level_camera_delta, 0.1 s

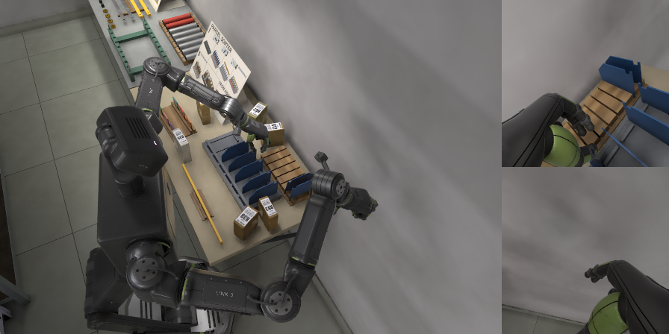R 296 950 541, 0 100 0, 98 0 21, 96, tips 15 -12 123, 23 106 124, 6 106 125, -10 40 66, -21 39 60. L 46 1175 952, 2 99 -14, -100 0 -9, 17, tips 15 -31 124, 24 -62 125, 7 -63 125, -10 -40 66, -21 -39 60. Base. Camera 1326, 1 81 59, 100 -1 0

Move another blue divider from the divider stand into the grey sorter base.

R500500500t500500500i500500500m500500500r500500500l501500500 L521500488500470501499t500500500i500500500m500500500r500500500l500500500 B500500500
